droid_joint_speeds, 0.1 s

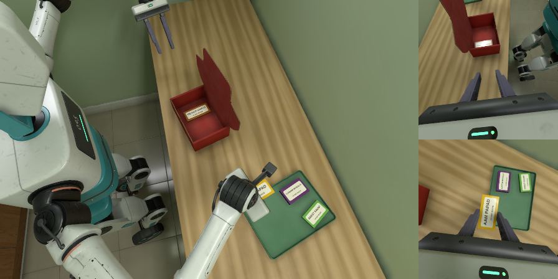R joints 105 70 -93 101 -93 82 29, 521 -385 976, 34 1 -94, 4 -100 0, 51. L joints 118 57 -112 77 -43 84 -73, 506 270 1035, -1 -57 -82, -100 2 0, 44. Torso joints 314. Base. Camera 353 -449 1685, 17 39 -91, 89 -46 -3

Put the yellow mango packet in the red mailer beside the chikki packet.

[-0.02, -0.43, 0.11, 0.49, -0.08, 0.13, 0.92, 0.62, 0.00, 0.00, 0.00, 0.00, 0.00, 0.00, 0.00, 0.66, 0.000, 0.000, 0.000, 0.00]
